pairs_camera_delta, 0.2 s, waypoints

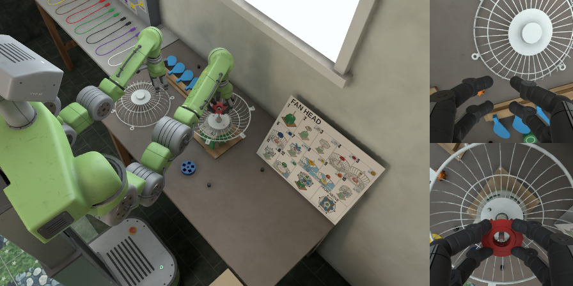R 16 -138 1444, -1 53 85, 99 13 -6, 22, tips 19 -18 146, 18 20 146, -18 19 147, -18 -18 147. L -234 -244 1564, 0 54 84, -37 -78 50, 20, tips 19 18 147, 18 -18 146, -18 -18 147, -18 18 147. Base. Camera 1350, 0 -54 -84

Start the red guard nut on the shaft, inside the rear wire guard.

R: position x=+0 y=+26 z=+40 rotation rx=+0.2 ry=+0.5 rz=-0.3 grip=-14 thumb thumb_x=+0 thumb_y=+9 thumb_z=-3 index index_x=+0 index_y=-12 index_z=-4 middle middle_x=+0 middle_y=-13 middle_z=-5 ring ring_x=+0 ring_y=+14 ring_z=-5 | L: position x=+0 y=+0 z=-1 grip=-1 index index_x=+0 index_y=+0 index_z=+0 middle middle_x=+0 middle_y=+0 middle_z=+0 ring ring_x=+0 ring_y=+0 ring_z=-1 | base forward=+1 left=+0 turn_left=+0.0
